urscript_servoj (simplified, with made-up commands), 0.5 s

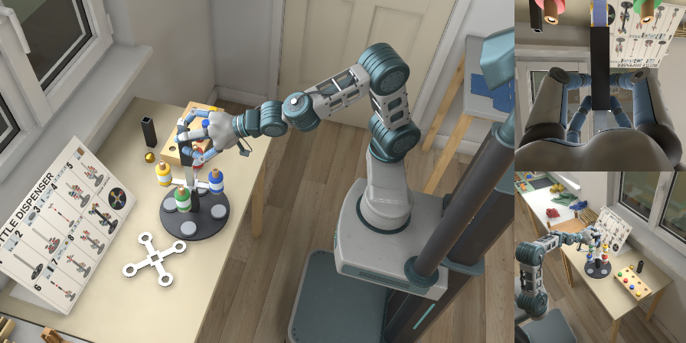R joints 80 -117 15 106 25 -2 -30, 629 63 355, 89 14 -43, 20 74 65, 41, tips 0 -30 156, 30 0 156, 0 30 156, -29 0 156. Torso joints 584. Base. Camera 219 819 1281, 16 -60 -78, -96 -29 2
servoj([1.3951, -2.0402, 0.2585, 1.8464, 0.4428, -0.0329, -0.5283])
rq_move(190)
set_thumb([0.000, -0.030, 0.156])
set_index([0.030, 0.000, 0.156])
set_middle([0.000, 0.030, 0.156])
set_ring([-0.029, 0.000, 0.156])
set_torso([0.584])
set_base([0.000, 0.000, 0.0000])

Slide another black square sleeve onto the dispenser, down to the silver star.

servoj([1.4436, -2.0799, 0.4637, 1.9183, 0.4531, -0.2829, -0.4136])
rq_move(213)
set_thumb([0.000, -0.008, 0.147])
set_index([-0.007, -0.001, 0.134])
set_middle([0.003, -0.006, 0.133])
set_ring([0.003, -0.001, 0.139])
set_base([0.000, 0.000, 0.0003])
